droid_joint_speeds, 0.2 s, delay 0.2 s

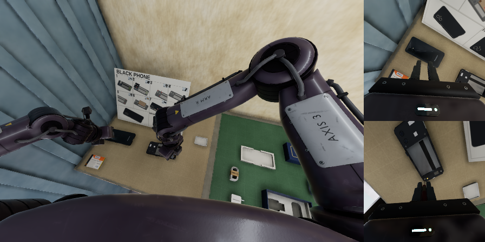R joints 103 -10 -125 97 -52 9 -44, 359 73 909, 0 0 -100, 86 -51 0, 10. L joints 97 96 -115 130 -55 -31 -51, 402 382 971, 44 12 -89, 26 -97 0, 17. Torso joints 809. Base. Head 5 54. Camera 128 10 1510, 58 5 -81, 9 -100 0

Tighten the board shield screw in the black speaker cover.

[0.00, 0.00, 0.01, -0.02, -0.02, 0.02, -2.06, 1.00, 0.00, 0.01, 0.01, 0.00, -0.01, 0.01, 0.00, 0.84, -0.003, 0.000, 0.000, 0.00, 0.00, 0.00]
